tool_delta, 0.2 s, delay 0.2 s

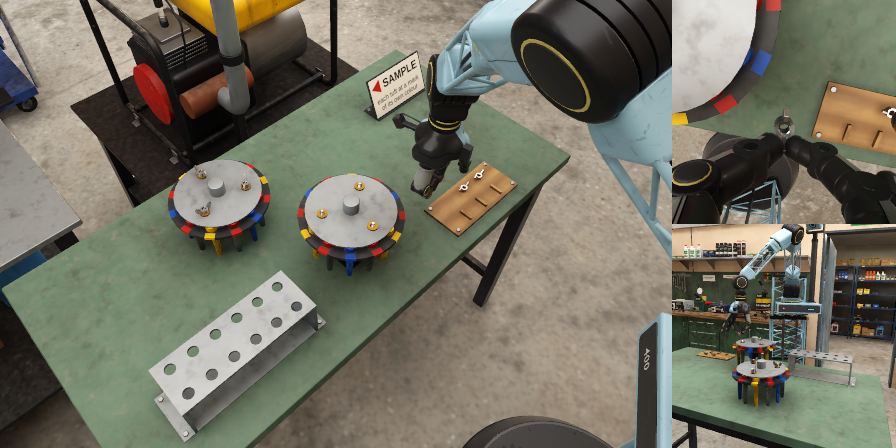R 197 848 725, 0 100 0, 60 1 80, 0, tips 0 -12 176, 30 97 176, 0 10 178, -30 96 176. Base. Camera 1036, 0 80 59, 100 0 0

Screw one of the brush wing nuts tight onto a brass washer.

R514452476497500465500t500509496i500500500m500485493r500500500 B500500500
